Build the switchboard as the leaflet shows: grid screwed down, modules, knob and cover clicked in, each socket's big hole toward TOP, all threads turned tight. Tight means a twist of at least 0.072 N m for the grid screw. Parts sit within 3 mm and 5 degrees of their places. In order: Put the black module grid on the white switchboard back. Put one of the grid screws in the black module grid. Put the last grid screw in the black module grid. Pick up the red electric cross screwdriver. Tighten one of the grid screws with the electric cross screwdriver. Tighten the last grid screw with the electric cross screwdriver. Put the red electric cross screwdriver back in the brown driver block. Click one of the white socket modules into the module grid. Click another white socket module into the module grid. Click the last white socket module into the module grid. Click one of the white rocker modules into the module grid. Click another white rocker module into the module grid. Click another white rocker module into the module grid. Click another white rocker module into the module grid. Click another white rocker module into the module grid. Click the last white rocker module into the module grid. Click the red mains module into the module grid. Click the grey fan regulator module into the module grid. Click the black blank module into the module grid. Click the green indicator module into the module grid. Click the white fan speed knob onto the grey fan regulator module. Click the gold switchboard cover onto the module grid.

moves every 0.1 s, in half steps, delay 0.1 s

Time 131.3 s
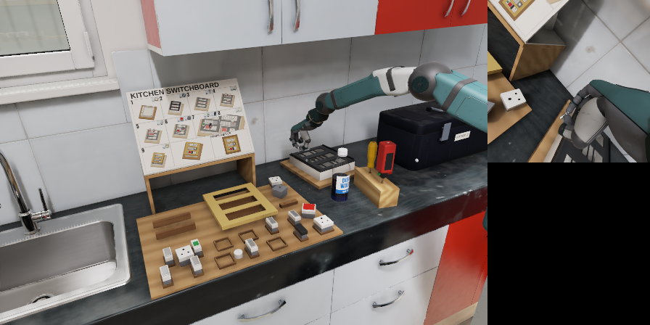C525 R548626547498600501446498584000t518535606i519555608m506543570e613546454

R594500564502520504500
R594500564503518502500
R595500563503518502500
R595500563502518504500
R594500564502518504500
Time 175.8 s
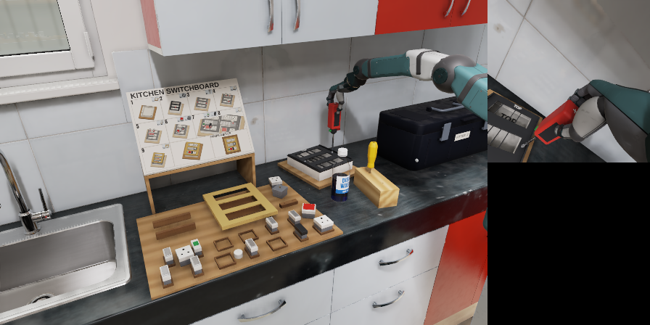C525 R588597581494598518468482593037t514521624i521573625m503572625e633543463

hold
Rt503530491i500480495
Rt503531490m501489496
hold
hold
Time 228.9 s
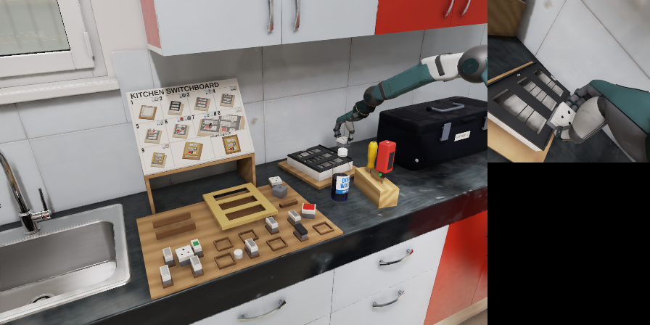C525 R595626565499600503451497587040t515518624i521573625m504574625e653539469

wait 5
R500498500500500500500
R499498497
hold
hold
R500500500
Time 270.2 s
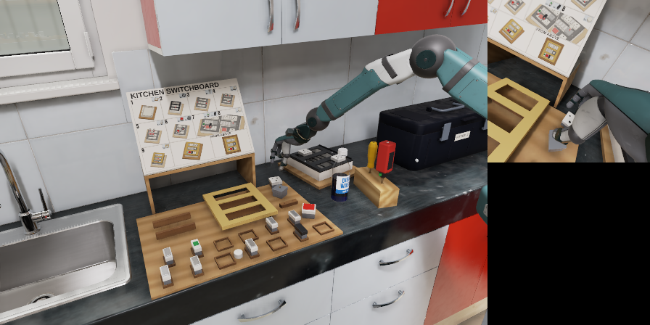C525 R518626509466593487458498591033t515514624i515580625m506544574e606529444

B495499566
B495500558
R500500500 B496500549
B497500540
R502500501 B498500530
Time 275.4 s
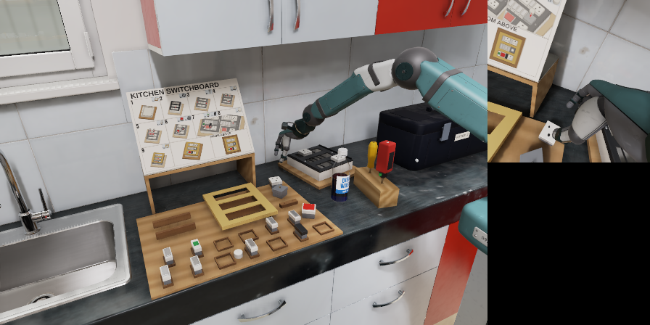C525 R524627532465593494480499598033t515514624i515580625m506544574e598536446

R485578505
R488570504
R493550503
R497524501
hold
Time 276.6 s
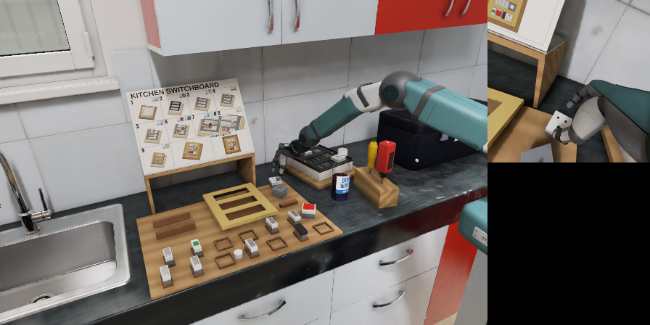C525 R521646533464593494479498598033t515514624i515580625m506544574e593549450

R498536499
R500530500
R501518498
R500504500
hold
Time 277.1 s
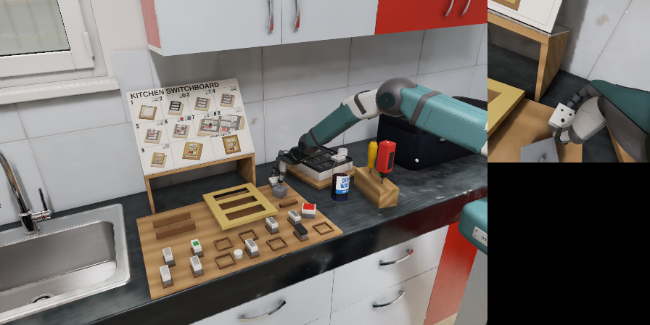C525 R521652533465593494479499598033t515514624i515580625m506544574e592554451

hold
Rt500506500i500495500
hold
Ri500495500
R500500500t499500500i500495500
Rt500503500
Rt501507499i501493499m500500497
Rt501510498i501492498
Rt501511498i501490498m500500497
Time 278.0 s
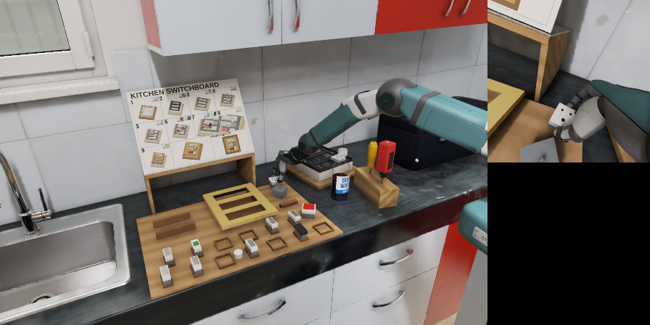C525 R521652533465593494479499598026t515518624i515574626m506544574e592554451

Rm500500497
Rm500500497
R500494500m500500497
R500488500
R500472500m500500497
R500452500
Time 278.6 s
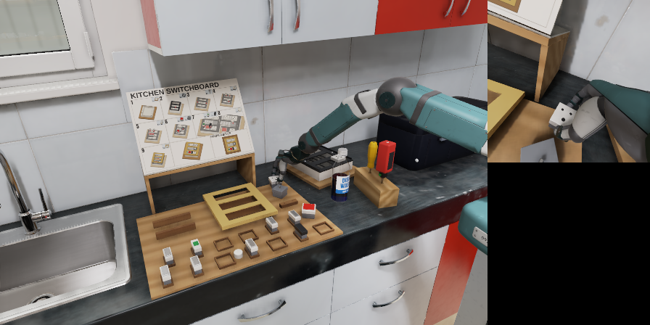C525 R521652533465593494479499598025t515519624i515574625m506544568e593553451

R501434498501498498500m500500497
R502420497500496496500
R507426493499492490500m500501498
R513446487500484481500
R516464482499476476500
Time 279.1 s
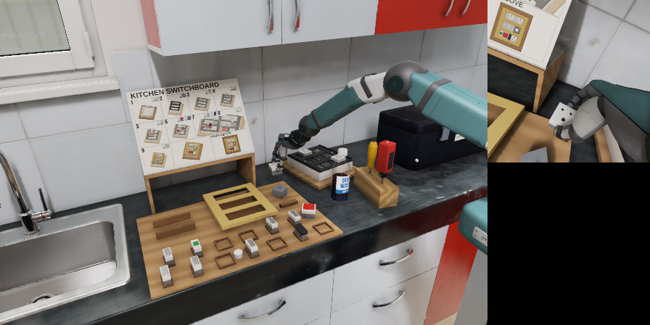C525 R522635532468594493476499597025t515519624i515574625m506544564e595542448

R517474480499472473500
R517478480499472473500
R517478480499470473500
R517478480499470476500
R517480480498470477500
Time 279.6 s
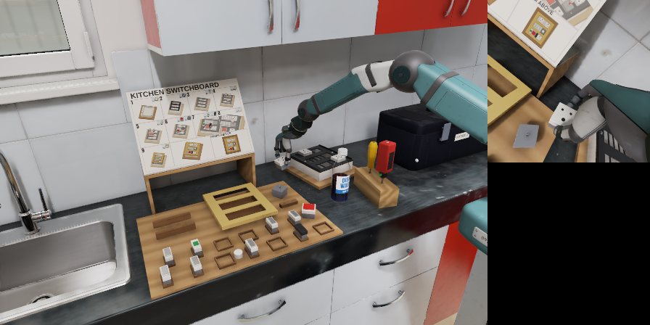C525 R528628527493599488454507588025t515519624i515574625m506545564e597537446

R519480481496470476500
R519480481496470476500
R520480480495468478500
R519480479495468478500
R519480479494468480500
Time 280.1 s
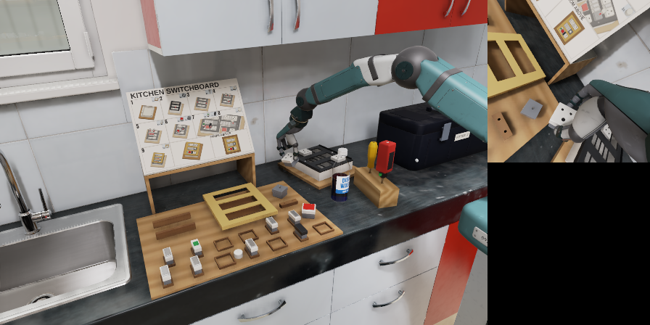C525 R534623522517598488434521572025t515519624i515574625m506545564e597535444

R520482480494468480500
R520480480493468481500
R520480480493468481500
R520480480492466483500
R520480480492466483500
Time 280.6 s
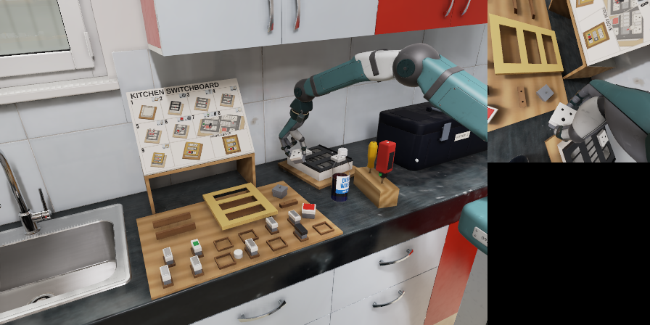C525 R540618517538592491421537549025t515519624i515574625m506545564e597533444

R520480480491466485500
R520482480491466485500
R521482478490466486500
R521482478490466486500
R521480478488466485500
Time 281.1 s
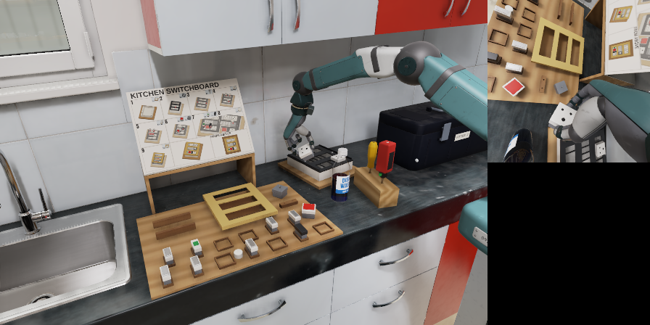C525 R546612512552585499416551520025t515519624i515574625m506545564e597532442

R520480480487466487500
R517486485489474491500
R510492492
R502498497498496499500
R500500500
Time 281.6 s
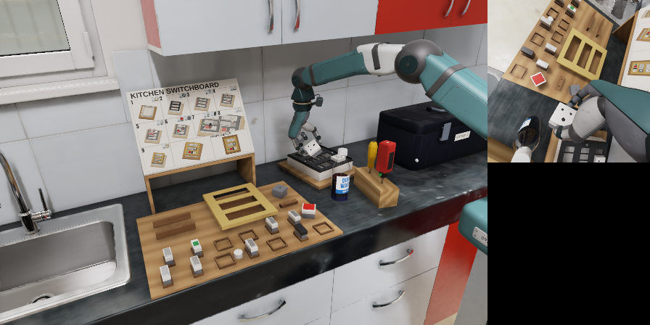C525 R550608508559581506420559495025t515519624i515574625m506545564e597531442

hold
R500500500500502500500
hold
hold
R508492491495486497500
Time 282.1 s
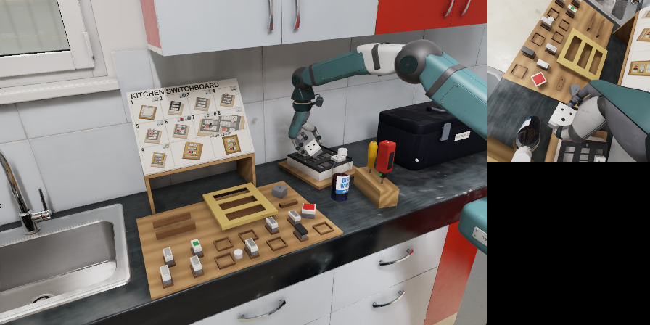C525 R550608508559581506420559495025t515519624i515574625m506545564e597531442

R519484481489472491500
R524478477487466491500
R524480477487464491500
R523480479484464492500
R523480479484466492500
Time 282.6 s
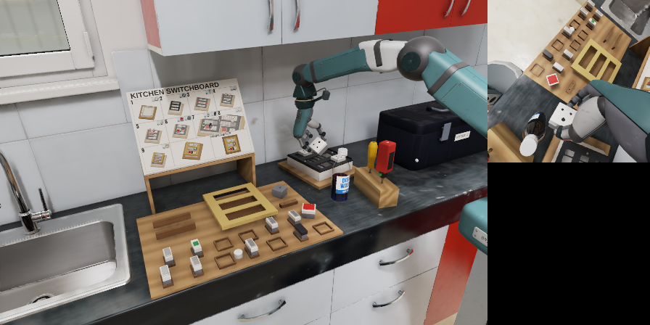C525 R555605504561578513427562472025t515519624i515574625m506545564e598529441

R523480479483466494500
R524478477483466494500
R524478477482468495500
R524480477482468495500
R524480477481468497500
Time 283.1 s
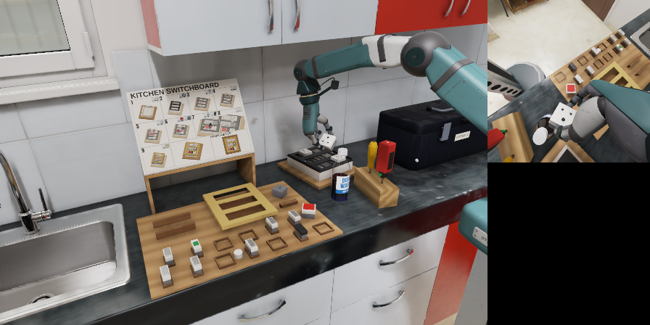C525 R561599499560577521444560442025t515519624i515574625m506545564e599526439

R524478477481468497500
R525478480478468498500
R525478480478468498500
R525478480478470500500
R526478479478470500500
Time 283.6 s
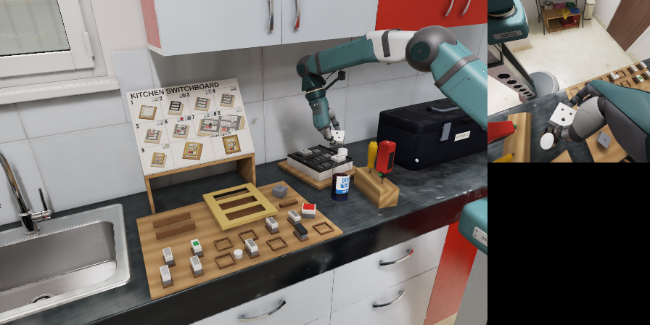C525 R568594494555580524467548419025t515519624i515574625m506545564e601524438

R526478479476470501500
R525478480476470501500
R525478480475472503500
R527478480475472503500
R527478480475472505500
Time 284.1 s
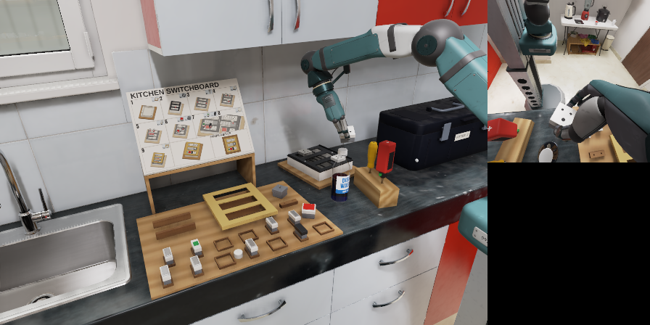C525 R574588488547586521491528404025t515519624i515574625m506545564e603520436

R525478480474474507500
R525478480472476506500
R524480482475478505500
R519484486480482506500
R514488490485488505500
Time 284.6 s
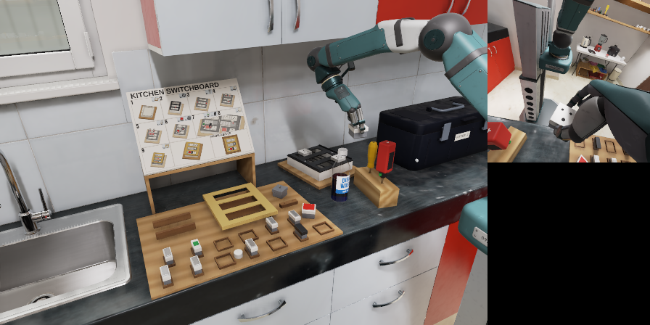C525 R581583483538592510513505401025t515519624i515574625m506545564e606518435

R506494494492494502500
R501498498
hold
hold
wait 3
B497500500
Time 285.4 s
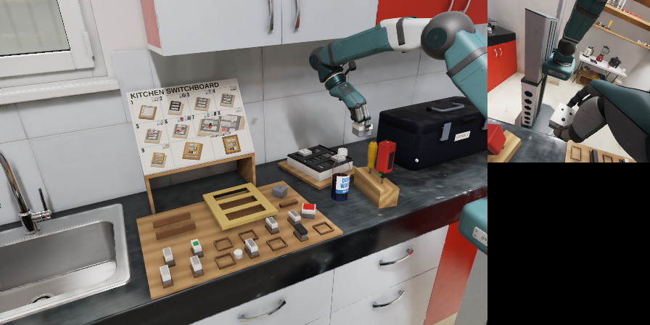C525 R583581481535593506519499402025t515519624i515574625m506545564e607517435

B489500500
B477500500
B464500500
B453500500
B445500499
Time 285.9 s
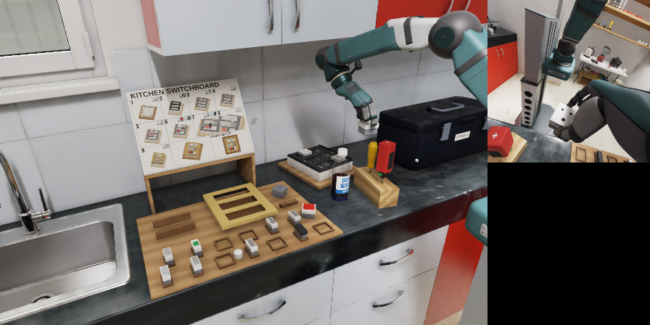C525 R590581485536593506519499402025t515519624i515574625m506545564e615517438

B439500499
B435500499
B433500500
B434500500
B438500500
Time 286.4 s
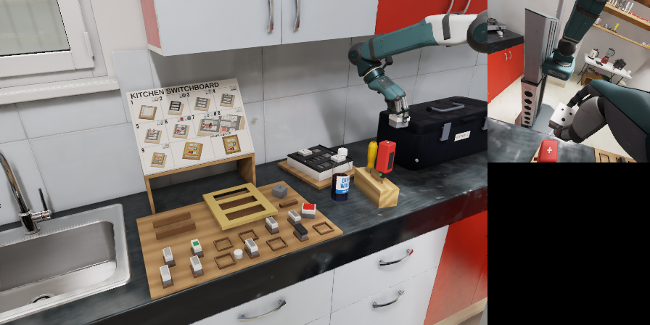C525 R620581498535593506519499402025t515519624i515574625m506545564e644517451

B445500499
B453500499
B463500500
B474500500
B487500500
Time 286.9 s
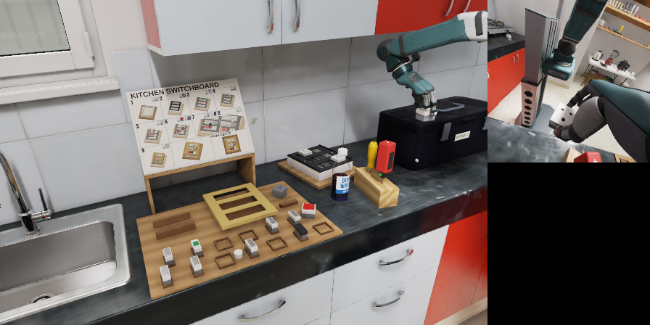C525 R646581509535593505519499402025t515519624i515574625m506545564e670517462

hold
hold
hold
hold
hold
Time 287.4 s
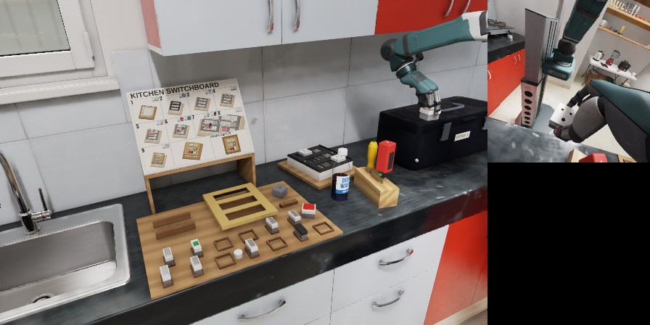C525 R648581510536593506519499402025t515519624i515574625m506545564e673517463

hold
R505524503500502500500
R513550509500504500500
R520578513500506500500
R524594515500508500500
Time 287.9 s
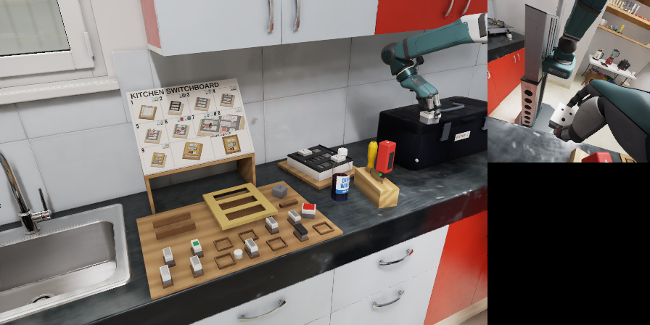C525 R650586511536593505517499401025t515519624i515574625m506545564e673518464

R527606517502508501500
R527608517502508501500
R527606517502508501500
R524598515502508501500
R520578513500506500500
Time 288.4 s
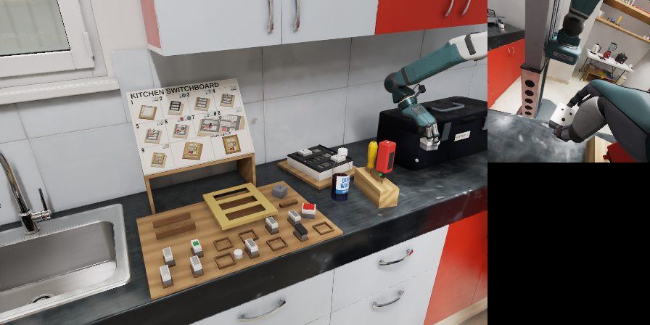C525 R657613515536593503510499400025t515519624i515574625m506545564e673527473

R513556509500504500500
R507528504
R503508499503502499500
hold
hold
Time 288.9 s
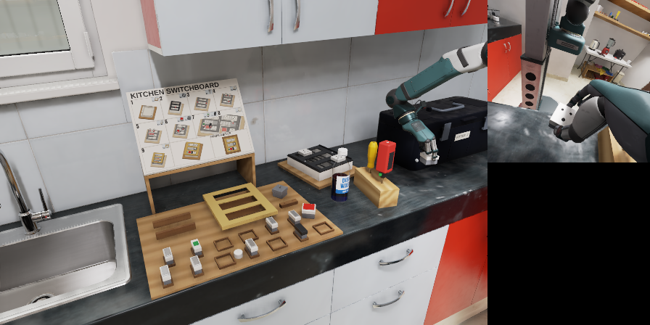C525 R660626517536593501506499400025t515519624i515574625m506545564e673533478

hold
hold
R500500500
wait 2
R504518500
R509538501500502500500
R516558501500504500500
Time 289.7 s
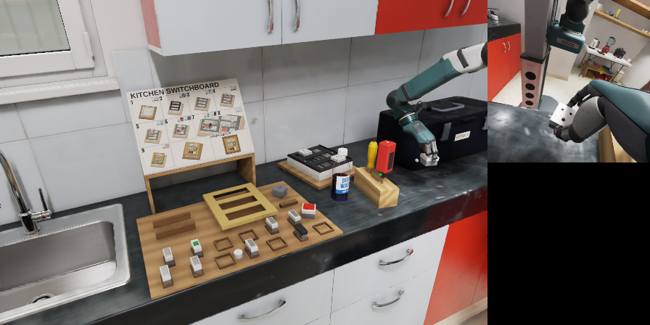C525 R660629517536593502505500400025t515519624i515574625m506545564e673533478

R519572500500504500500
R519580500500504500500
R519578500500504500500
R513564501
R507548500
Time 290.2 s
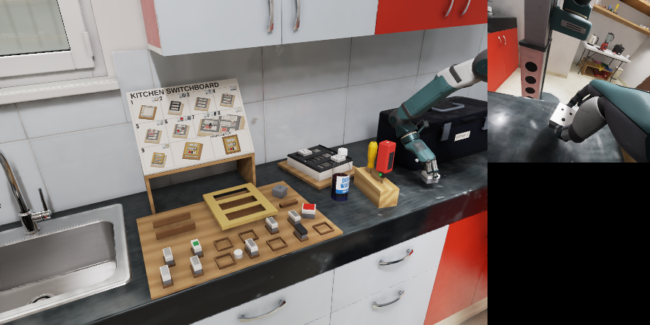C525 R665648517537593500501499400025t515519624i515574625m506545564e673543484

R501534498502500501500
R498526499
R498514499
R500504500
hold
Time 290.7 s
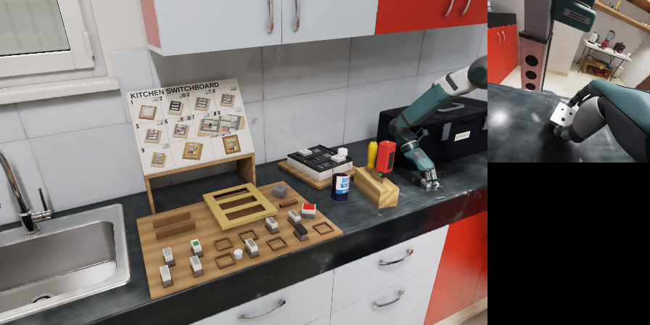C525 R665655517536593500501500400025t516519624i515574625m506545564e672548486

hold
Rt500505500i500495500
Rt500499500i500499500
Rt500498500i500502500
Rt500496500i500504500
hold
Rm500500501
Ri500502500m500499505
Rt500499500m500499507
R500492500m500499507
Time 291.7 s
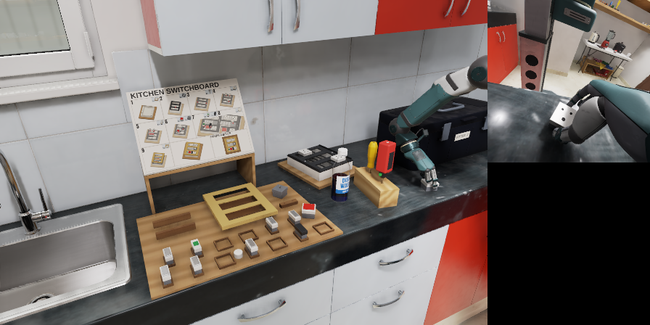C525 R665655517536593500501500400032t515515624i515579625m506544565e672548486

R500476500m500500506
R500462500
R501456498
R501456498m500500501
R500462500
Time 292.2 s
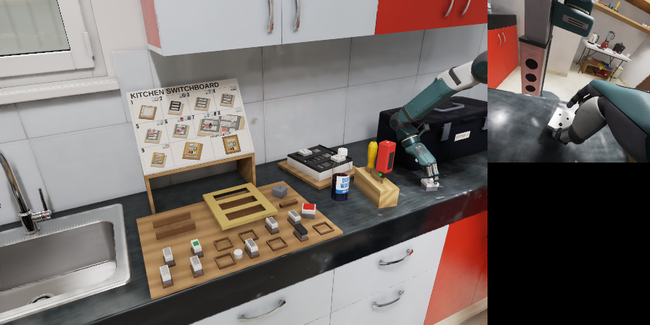C525 R666648517536593500501500400033t515514624i515580625m506544574e673543484

R500474500
R500488500
hold
hold
hold
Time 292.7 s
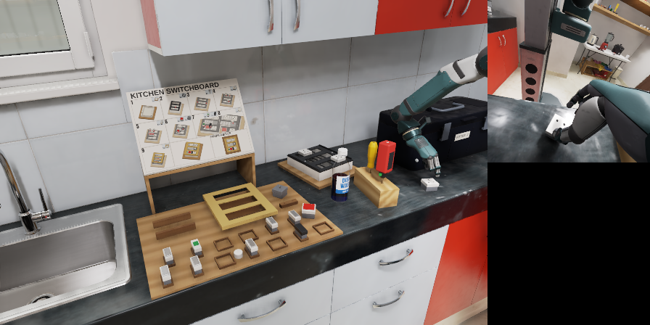C525 R666643517536593500501500400032t515514624i515580625m506543574e674540483

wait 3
Rt500499500i500502500m500500501
Rt500494501i501508501m500501512
Rt500484501i503517501m499510532
Rt500478499i505519500m498538546
Rt500480498i505517498m498559538
Ri503510498m499545520
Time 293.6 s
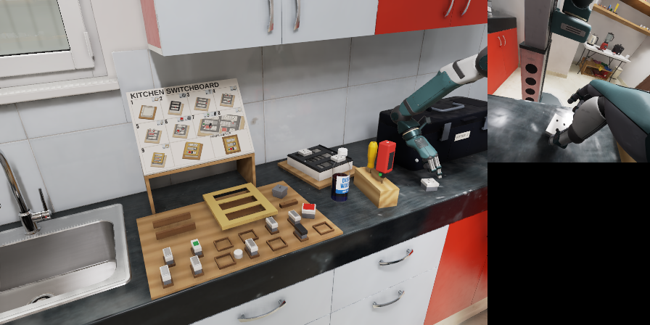C525 R666643517536593500501500400060t515500625i518596627m505553607e674540483

Rm500527503
Rm500512499
hold
hold
hold
